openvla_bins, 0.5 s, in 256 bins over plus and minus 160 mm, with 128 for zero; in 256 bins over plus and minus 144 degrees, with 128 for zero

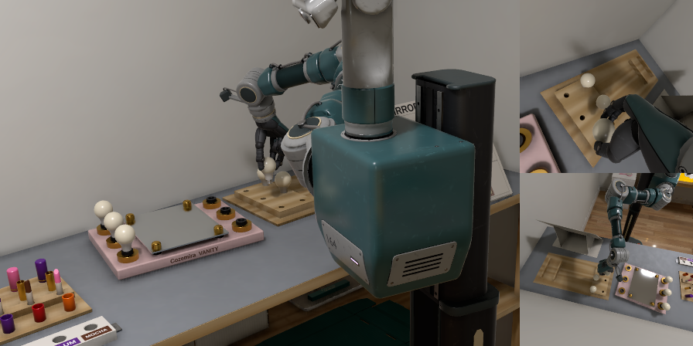R 21 -22 1749, -8 99 12, 58 -5 82, 37, tips 15 18 124, 24 70 126, 6 70 125, -10 41 57, -22 42 51. Base. Camera 677, -7 -94 -32

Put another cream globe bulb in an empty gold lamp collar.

82 131 127 125 80 112 59 128 128 128 128 128 128 128 128 128 128 128 128 128 128 128 128 128 128
